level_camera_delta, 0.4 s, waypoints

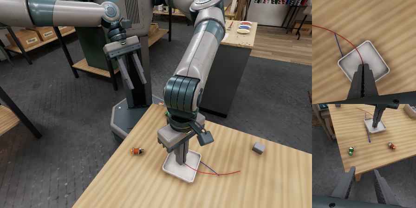R -88 367 521, 33 83 -44, -81 0 -59, 46. L 61 483 262, 4 100 -5, -81 0 -59, 3. Camera 503, -3 68 74, 100 4 0

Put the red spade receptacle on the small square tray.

R500500500500500500500 L500500500500500500517
